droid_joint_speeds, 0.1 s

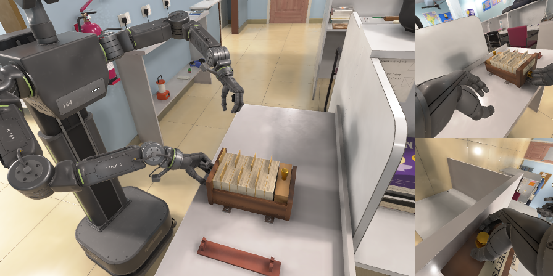R joints 58 23 -78 84 32 -33 -50, 636 14 25, 88 -3 -47, -10 96 -25, 39, tips 13 10 105, 20 61 106, 5 62 106, -9 33 55, -18 33 50. L joints 105 63 -117 97 100 -28 27, 585 248 140, 2 -43 -90, -99 15 -9, 28, tips 12 -19 104, 20 -59 105, 5 -59 106, -8 -34 55, -17 -32 50. Torso joints 708. Base. Camera 962 -443 598, -46 66 -59, 85 52 -8

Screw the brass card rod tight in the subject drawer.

[0.24, -0.33, -0.34, -0.13, -0.26, -0.81, -0.26, 0.73, 0.000, 0.023, 0.001, 0.000, 0.000, 0.000, 0.000, -0.024, 0.001, 0.000, 0.000, 0.000, 0.000, 0.000, 0.000, 0.01, 0.00, 0.00, 0.01, -0.01, 0.00, 0.01, 0.66, 0.000, 0.000, 0.000, 0.000, 0.000, 0.000, 0.000, 0.000, 0.000, 0.000, 0.000, 0.000, 0.000, 0.000, 0.000, 0.000, 0.000, 0.000, 0.00]
